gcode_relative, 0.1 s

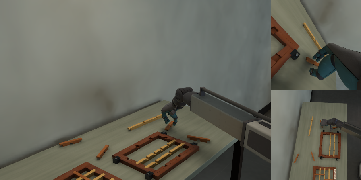R 885 -344 57, 2 -33 -94, 100 -1 3, 30, tips 14 25 122, 24 70 123, 7 70 123, -9 31 79, -18 32 70. Base. Camera 18 827 687, 66 -69 -30, -72 -69 0

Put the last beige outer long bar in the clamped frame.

G91 G1 X0.9 Y-0.1 Z-0.9 A0.0 B0.0 C0.0 S30.0
M100 (base) 21.5 0.7 -0.1
